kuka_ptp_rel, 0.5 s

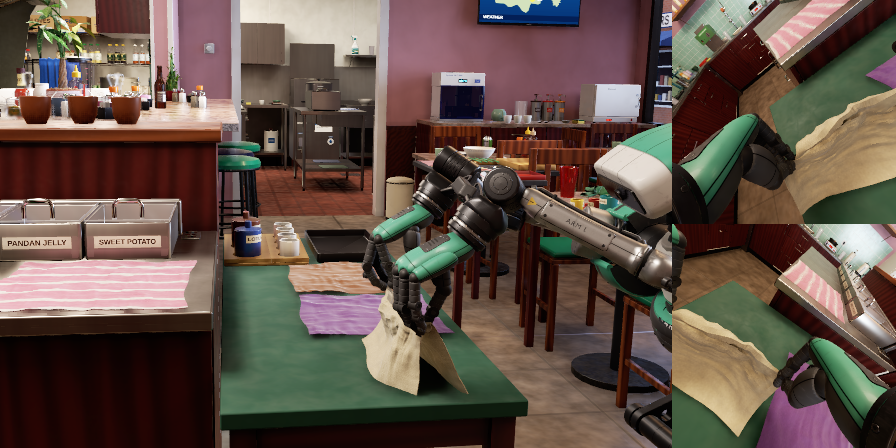R joints 132 14 -79 73 68 -85 59, 700 24 101, 2 7 -100, 100 0 2, 0, tips 11 49 117, 20 40 121, 4 62 123, -12 47 122, -28 86 110. L joints 131 48 -79 86 76 -80 39, 710 226 101, 4 -5 -100, -100 -1 -4, 0, tips 16 -32 123, 20 -45 124, 3 -44 124, -13 -47 122, -28 -49 109. Torso joints 33. Base. Camera 960 1243 432, -13 -97 -18, -99 13 2

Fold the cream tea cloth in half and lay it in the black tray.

R: PTP_REL {A1 2.25, A2 -1.87, A3 1.74, A4 -3.97, A5 1.03, A6 -1.90, A7 -2.54}
L: PTP_REL {A1 2.14, A2 -2.03, A3 1.53, A4 -3.26, A5 0.92, A6 -2.84, A7 -1.73}
